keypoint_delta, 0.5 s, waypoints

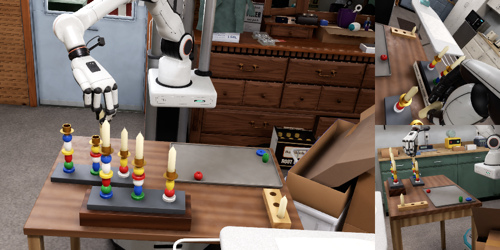R -223 625 1262, 3 100 -2, 72 -3 -69, 11, tips 22 50 177, 34 82 178, 9 83 179, -14 60 80, -31 60 72. Camera 874, 4 45 89, 100 -8 0

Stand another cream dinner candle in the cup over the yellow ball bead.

R470498512506499495490500511t499509497i499497499m500494497r499501499l501500500
